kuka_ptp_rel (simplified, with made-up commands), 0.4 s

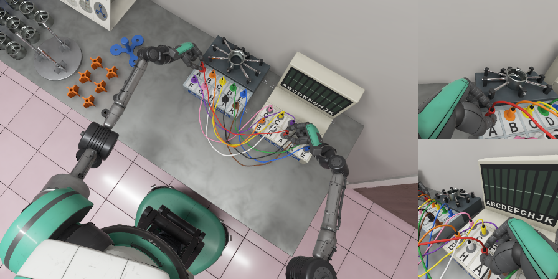R joints 66 37 -72 50 125 -47 -17, 631 -170 907, -19 63 -75, 96 29 1, 2, tips 15 34 125, 16 58 126, 6 44 66, -10 41 59, -22 41 54. L joints 48 21 -9 48 62 -54 2, 688 247 905, 8 -66 -75, -99 -13 0, 2, tips 15 -34 124, 16 -59 126, 6 -44 66, -10 -41 59, -21 -40 53. Torso joints 311. Base. Camera 274 -58 1877, 18 12 -98, 54 -84 0

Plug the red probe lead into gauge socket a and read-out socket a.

R: PTP_REL {A1 -0.58, A2 -1.12, A3 0.51, A4 -2.01, A5 0.28, A6 -0.35, A7 -1.44}
R: GRIP(0.0)
R: SET_thumb({thumb_x 0.7, thumb_y 3.3, thumb_z -0.9})
R: SET_index({index_x 1.0, index_y -3.0, index_z -1.4})
R: SET_middle({middle_x 0.0, middle_y 0.9, middle_z -1.2})
R: SET_ring({ring_x -0.9, ring_y 1.0, ring_z -2.0})
R: SET_little({little_x -0.2, little_y 0.0, little_z -1.1})
L: PTP_REL {A1 0.34, A2 -0.47, A3 0.16, A4 -1.95, A5 0.43, A6 0.74, A7 -1.60}
L: GRIP(0.0)
